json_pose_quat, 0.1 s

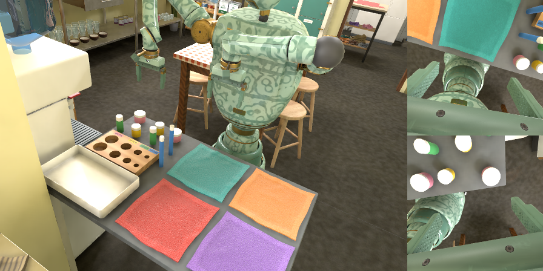R 271 -390 219, 0 0 -100, 0 -100 0, 110. L 348 -14 297, 0 0 -100, 0 -100 0, 110. Base. Camera 1272 294 816, -76 -30 -58, -44 89 11
{"right": {"position": [0.271, -0.390, 0.219], "rotation": [0.000, 1.000, 0.001, 0.000], "gripper": 0.110}, "left": {"position": [0.348, -0.014, 0.297], "rotation": [0.000, -1.000, 0.000, 0.000], "gripper": 0.110}, "base": [0.000, 0.000, 0.000]}

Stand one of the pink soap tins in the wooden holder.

{"right": {"position": [0.270, -0.391, 0.219]}, "base": [0.018, 0.009, -0.028]}
